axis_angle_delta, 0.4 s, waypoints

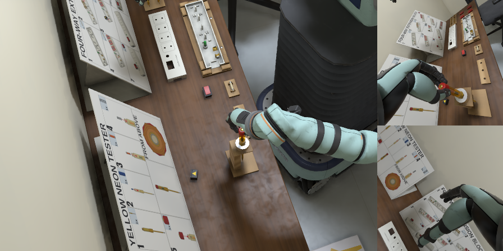R 518 -180 1167, 0 0 -100, 100 0 0, 81, tips 13 -10 103, 18 89 104, 3 90 105. L 524 175 996, 0 0 -100, -28 96 0, 9, tips 14 -29 104, 20 -50 105, 5 -51 105. Base. Camera 922 689 2380, -19 -39 -90, -82 56 -7

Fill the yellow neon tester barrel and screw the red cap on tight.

right position: 0.0 0.0 0.0
left position: 0.1 -0.2 0.0; rotation: 0.00 0.00 -1.00 44.6; gripper: 0.0; thumb: 0.1 -1.8 -0.7; index: -0.1 0.8 -0.3; middle: 0.0 0.9 -0.4
base: 0.0 0.0 0.0
